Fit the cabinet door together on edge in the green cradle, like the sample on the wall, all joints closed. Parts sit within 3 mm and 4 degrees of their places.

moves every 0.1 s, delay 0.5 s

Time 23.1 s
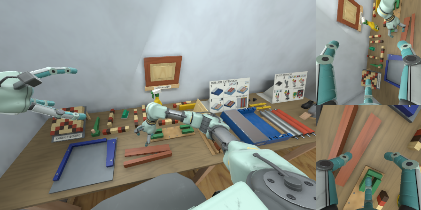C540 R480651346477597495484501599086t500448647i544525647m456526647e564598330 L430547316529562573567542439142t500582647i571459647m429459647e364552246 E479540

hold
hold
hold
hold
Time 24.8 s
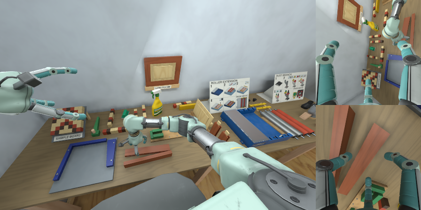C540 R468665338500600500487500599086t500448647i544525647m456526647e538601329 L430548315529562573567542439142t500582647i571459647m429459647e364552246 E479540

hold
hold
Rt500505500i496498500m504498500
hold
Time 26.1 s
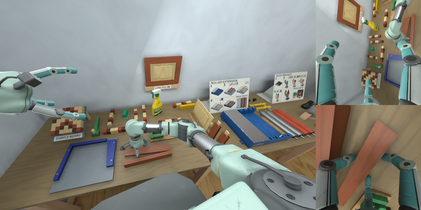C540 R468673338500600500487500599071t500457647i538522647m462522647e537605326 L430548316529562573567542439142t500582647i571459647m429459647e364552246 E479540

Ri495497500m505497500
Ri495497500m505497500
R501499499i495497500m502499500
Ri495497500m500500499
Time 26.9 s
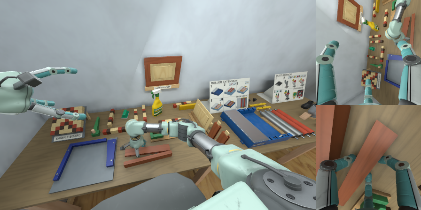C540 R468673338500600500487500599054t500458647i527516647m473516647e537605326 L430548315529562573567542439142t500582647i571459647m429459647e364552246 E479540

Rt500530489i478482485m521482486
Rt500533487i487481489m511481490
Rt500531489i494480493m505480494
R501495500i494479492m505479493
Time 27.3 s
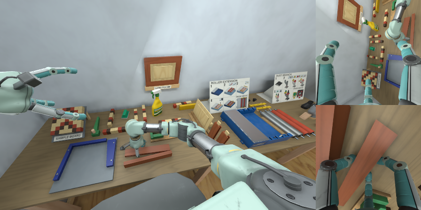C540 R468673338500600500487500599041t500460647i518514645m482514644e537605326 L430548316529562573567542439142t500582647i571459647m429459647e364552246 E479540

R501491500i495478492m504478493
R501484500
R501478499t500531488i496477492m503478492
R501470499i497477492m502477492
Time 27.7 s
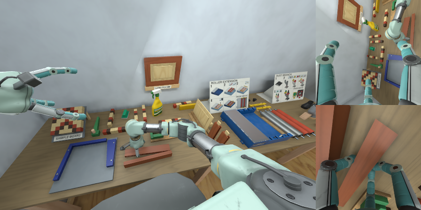C540 R468673338500600500487500599031t500460646i507513641m493513641e537605326 L430548315529562573567542439142t500582647i571459647m429459647e364552246 E479540

R501461499i499477493m502477493
R501454499i500477493m501478493
R502451499t500533488i501477494m500478493
R502455499i502477494m499477493e499475513
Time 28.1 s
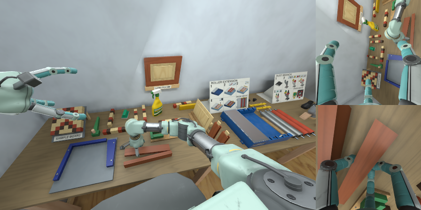C540 R468671338500600500487500599031t500460646i508513641m493513642e537604326 L430548315529562573567542439142t500582647i571459647m429459647e364552246 E479540

R502462499
R501473499
hold
Rm498477494
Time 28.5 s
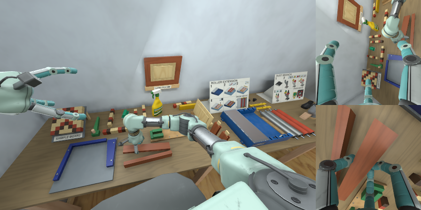C540 R468659338499600500487500599030t500458646i508511641m492511642e538599330 L430548315529562573567542438142t500582647i571459647m429459647e364552246 E479540

hold
hold
R501490506499502503500i503478495 L497508502503499497500t500496500i496502500m504502500
R500481513498503507500 L492518504506498494500t500488500i489506500m511506500
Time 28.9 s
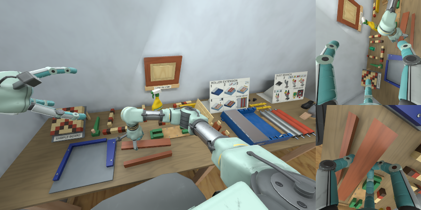C540 R468648338499600500487500599030t500458646i508511642m492511642e539591334 L430547315529562573567542439142t500582647i571459647m429459647e364552246 E479540

R499469521496506512500 L485531507509496490500t500488500i490506500m510506500
R497462525495507516500 L481540509512494486500t500490500i491506500m509506500
R494458525494508520500 L480545509515493484500t500494500i491506500m509506500
R493458523494509522500 L480548507517492482500t500495500i490505500m510505500
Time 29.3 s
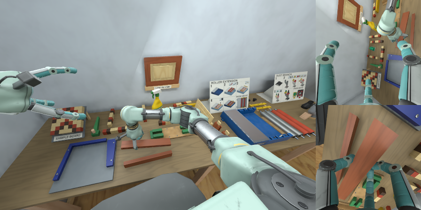C540 R468648338499600500487500599030t500458646i508511642m492511642e539590334 L430547315529562573567542439142t500582647i571459647m429459647e364552246 E479540

R491460520493510522500 L482548504517492482500t500495500i490505500m510505500
R490462517493510522500e516507497 L484548502517493482500t500494500i490505500m510505500
R489464515493510522500e513510496 L487548500517493482500t500492500i490506500m510506500
R487466513494510522500e511512495 L489548498517493481500t500492500i490506500m510506500
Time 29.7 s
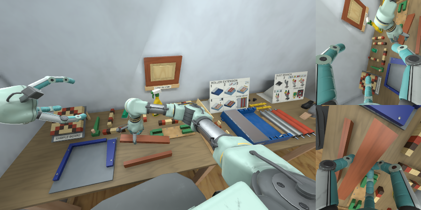C540 R466638345484599496494503600030t500458646i508511642m492511642e545587336 L425558319532549581575539447116t500567647i557468647m443468647e361569235 E479540

R486468511494510523500 L492548496517492481500t500491500i490506500m510506500
R485468510494510523500t500534487m498477494 L496547495517492481500t500492500i490506500m510506500
R484469508493510523500 L500545494517492481500t500492500i489506500m511506500e565580466
R482469506493510523500 L503544495517492481500t500489500i495503500m505503500e576578471
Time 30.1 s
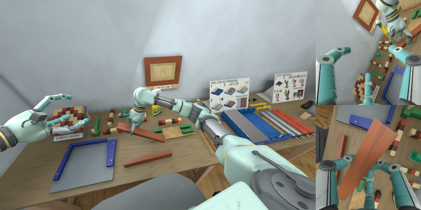C540 R463627350464593492501509600030t500458646i508511642m492511642e550587336 L420570321533529590585533458095t500560647i546473647m454473647e363584221 E479540

R480471504493510523500 L506541495517492481500t500488500i495503500m505503500e581571476
R478472502493510523500 L509539496517491481500t500488500e575557481
R475473500493510523500 L511537497517491481500t500497499i494504498m506504498e566543486
R472473497493510523500 L514535498517491481500t500491497i486508495m514508495
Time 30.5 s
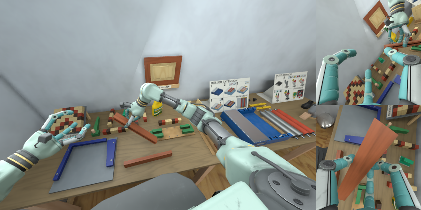C540 R457617354442581491509517598030t500458646i508511642m492511642e554591334 L417584320530506595593521470069t500549647i534480647m466480647e373605206 E479540

R467474493493510523500 L515532499517492482500t500497499i498501499m502501499
R463474489494510523500 L516528499516493483500t500493499i495503499m505503499
R461477486494510522500 L514523499513494486500t500500501i507496502m493496502
R461479483494509521500 L511516499510496489500t500501501
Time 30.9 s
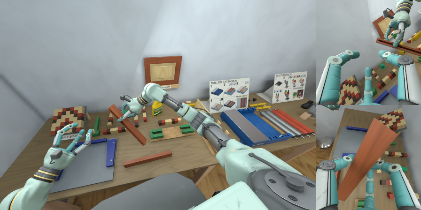C540 R450609355423564493513527595030t500458646i508511642m492511642e554597332 L418597319520484597598506480051t500535647i528484647m472484647e395627197 E479540

R466483484495507517500 L507509499
R474487486496505513500e474522480 L504504499503499497500i503498501m497498501
R484491491498503508500e482514486
R492495494499502505500e489509491
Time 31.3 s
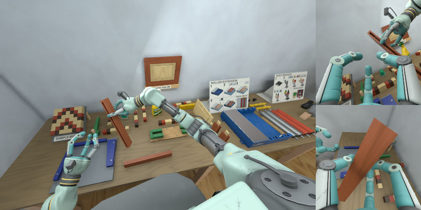C540 R439601354410543498515538591030t500458646i508511642m492511642e550604327 L421606319507464593599489488035t500529645i521488645m480488645e411636195 E479540

hold
hold
hold
hold
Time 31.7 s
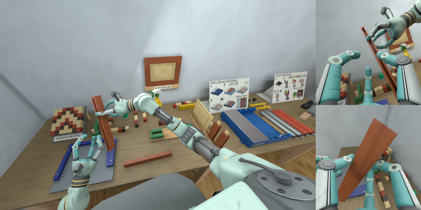C540 R428595350404526503515545588030t500458646i508511642m492511642e542612321 L423610319502458591598482490046t500531646i527484646m473484646e417639196 E479540

hold
hold
hold
L502497498
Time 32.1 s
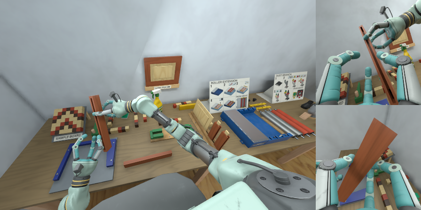C540 R427595349403523504515546588030t500458646i509511642m492511642e539615319 L423610319502458591598482490047t500531646i527484647m473484647e417639196 E479540

hold
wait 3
L503495509501497499500
L505492519502496499500
L505487530502495499500
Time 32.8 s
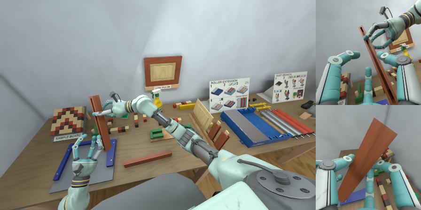C540 R427595349403523504515546588030t500458646i509511642m492511642e539615319 L424609319502458591598483490047t500531646i527484647m473484647e417639195 E479540

L503484534
L502483532
L500485528
L500487523
L500488519
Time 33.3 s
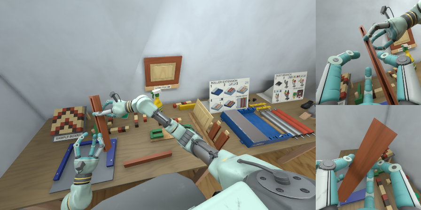C540 R427595349403523504515546588030t500458646i509511642m492511642e539615319 L424608322499457590598482492047t500531646i527484647m473484647e420640198 E479540

L500491513
hold
hold
hold
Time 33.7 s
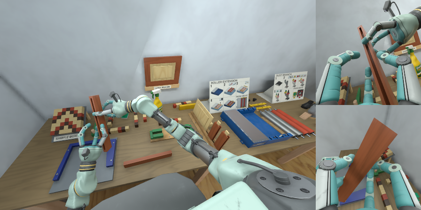C540 R427595349403523504515546588030t500458646i509511642m492511642e539615319 L424604332497456590598482494047t500531646i527484647m473484647e425643208 E479540

hold
Lt500497500i497502500m503502500
Lt500496500i496503500m504503500
Lt500496500m504503500
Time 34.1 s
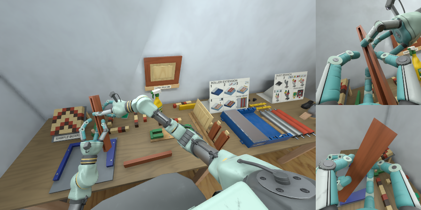C540 R427595349403523504515546588030t500458646i509511642m492511642e539615319 L424602336497456590598482494047t500531646i527484647m473484647e426643214 E479540

Lt500496500i496502500m504502500
Lt500496500i496502500m504502500
Lt500496500i496502500m504502500
Lt500496500i496502500m504502500
Lt500501500i496502500m504502500
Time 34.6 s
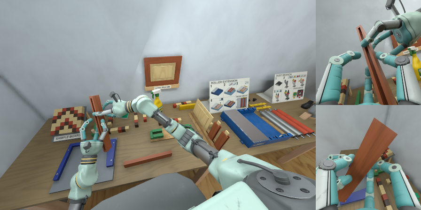C540 R427595349403523504515546588030t500458646i509511642m492511642e539615319 L424602336497456590598482494040t500528646i524486647m476486647e426643215 E479540

Li496502500m504503500
Li496503500m504503500
Li496503500m505503500
Li496503500m502501500
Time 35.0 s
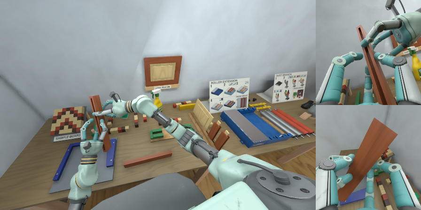C540 R427595349403523504515546588030t500458646i508511642m492511642e539615319 L424602336497456590598482494031t500524646i520489647m480489647e426643215 E479540

Li499500499m501501499
Lt500489496i488507493m512508493
Lt500480491i478513484m523514484
Lt500477489i476515482m524515482
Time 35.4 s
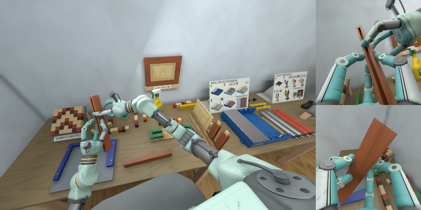C540 R427595349403523504515546588030t500458646i509511642m492511642e539615319 L424602336497456590598482494025t500526647i516491647m484491647e426643215 E479540

Lt500476488i484515487m516514487
Lt500475488m516515487
Lt500475487i485516487m516516486
Lt500474486i485517486
Li484518486m517517485
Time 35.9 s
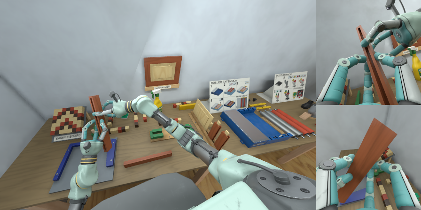C540 R427595349403523504515546588030t500458646i509511642m492511642e539615319 L424602336497456590598482494013t500524646i507493643m493493643e426643215 E479540

Lt500473485i484518485m517518484
Li484519485
Rt500527492i500485496m499485496 Lm517519484
Rt500509498i500496499m500496499
Rt500499500i501500500m499500500
Rt500498500i502501500m498501500 Li485520485m516519484
Rt500497500i504501500m496501500
Rt500497500i505501501m495501501 Li486520486m515519485
Rt500488500i525510503m476510503
